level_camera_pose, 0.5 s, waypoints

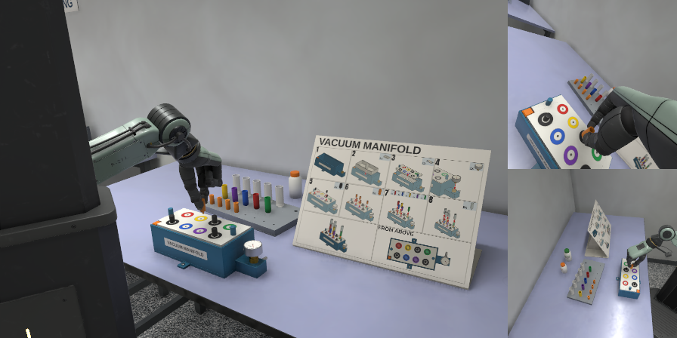R -153 389 988, 3 100 7, 33 -8 94, 0, tips 20 42 148, 22 69 150, 8 53 76, -13 51 68. Base. Camera 545, -2 31 95, 100 6 0
R462597497503600507533492594000t500500500i500500500m500500500r500500500 B500500500

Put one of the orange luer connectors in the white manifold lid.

R460603490503600506533493594000t502516495i503485495
